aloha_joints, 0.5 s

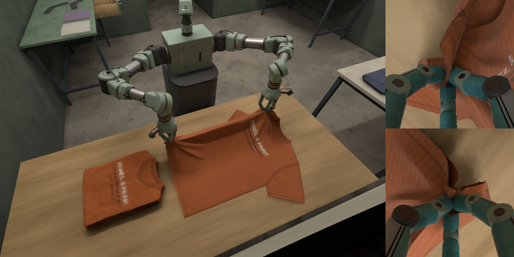R joints 107 48 -103 96 -115 102 15, 539 -286 129, 11 0 -99, -99 0 -11, 2, tips 0 -5 147, 8 7 147, -10 7 147. L joints 102 47 -94 96 -122 109 14, 539 274 130, 11 0 -99, 99 0 11, 4, tips 0 6 147, 9 -8 146, -9 -8 146. Torso joints 265. Base. Camera 1070 -347 893, -58 20 -79, 35 94 -2
[1.773, 0.820, -1.636, 1.673, -2.121, 1.903, 0.238, 0.03, 0.000, 0.006, 0.147, 0.009, -0.008, 0.146, -0.009, -0.008, 0.146, 1.869, 0.832, -1.791, 1.668, -2.009, 1.783, 0.265, 0.02, 0.000, -0.005, 0.147, 0.008, 0.007, 0.147, -0.010, 0.007, 0.147, 0.265, 0.000, 0.000, 0.000]

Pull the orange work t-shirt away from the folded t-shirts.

[1.866, 0.789, -1.625, 1.590, -2.125, 1.934, 0.181, 0.25, 0.000, -0.024, 0.125, -0.024, 0.014, 0.115, 0.023, 0.012, 0.116, 1.958, 0.796, -1.777, 1.576, -2.006, 1.824, 0.185, 0.27, 0.000, 0.026, 0.125, -0.025, -0.014, 0.116, 0.025, -0.014, 0.115, 0.265, 0.000, 0.000, 0.000]
